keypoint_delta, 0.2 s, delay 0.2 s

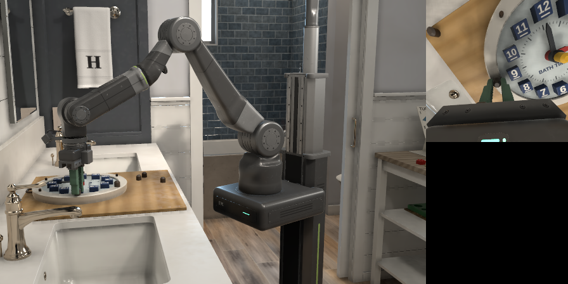R -389 358 1253, 0 100 0, 16 0 99, 17. Base. Camera 1315, 0 17 98, 100 0 0

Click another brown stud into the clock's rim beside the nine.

R500507500504500517499500483
